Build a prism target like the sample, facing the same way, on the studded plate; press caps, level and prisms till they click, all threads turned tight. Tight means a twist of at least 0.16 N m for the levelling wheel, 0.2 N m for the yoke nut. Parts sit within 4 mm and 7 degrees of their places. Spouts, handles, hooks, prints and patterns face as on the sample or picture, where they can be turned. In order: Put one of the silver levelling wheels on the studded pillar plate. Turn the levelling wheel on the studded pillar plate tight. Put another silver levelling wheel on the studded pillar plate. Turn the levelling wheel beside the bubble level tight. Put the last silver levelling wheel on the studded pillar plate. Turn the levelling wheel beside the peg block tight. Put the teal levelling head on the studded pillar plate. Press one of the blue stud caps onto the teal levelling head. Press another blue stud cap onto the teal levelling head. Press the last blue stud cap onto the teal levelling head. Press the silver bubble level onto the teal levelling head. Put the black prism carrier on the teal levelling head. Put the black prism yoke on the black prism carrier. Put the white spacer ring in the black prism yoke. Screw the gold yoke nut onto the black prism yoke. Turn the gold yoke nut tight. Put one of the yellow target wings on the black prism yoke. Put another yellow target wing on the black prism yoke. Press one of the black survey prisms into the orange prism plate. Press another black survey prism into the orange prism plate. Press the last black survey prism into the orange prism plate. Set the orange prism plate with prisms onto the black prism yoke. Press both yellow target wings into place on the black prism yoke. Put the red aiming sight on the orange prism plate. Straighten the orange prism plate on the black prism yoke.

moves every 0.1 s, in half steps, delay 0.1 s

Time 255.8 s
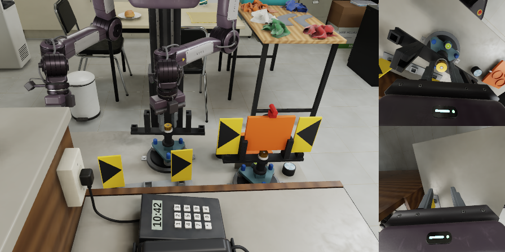C536 R402652446502594466495535594044e424596547 L487657463500600500581500559037e537599528

L502498501500396500500e496500491
L502498501500396500500e500498498
L502500501500398500500e500498500
L503500503500398500500e500500500
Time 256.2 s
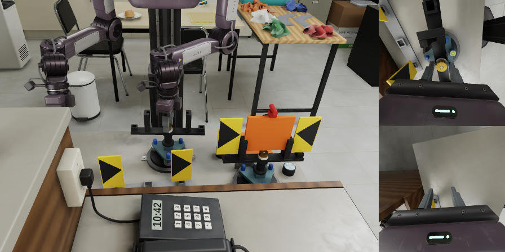C536 R402652446502594466495535594044e424596547 L486657463500600500513500599037e536599527

L501498504500396500500e500500500
L500498502500396500500e500498500
L502500501500404500500e500500500
L502500501500440500500
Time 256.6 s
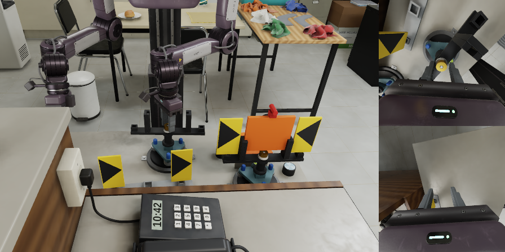C536 R402652446502594466495535594044e424596547 L487657463500600500438500579037e536599527

L502498501500480500500
L500498502
L501500504500500500500
L501500504500500500463
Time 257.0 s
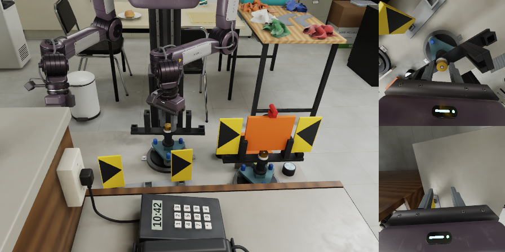C536 R402652446502594466495534594044e424596547 L487657463500600500420500560037e536599526

L502498501
hold
hold
hold
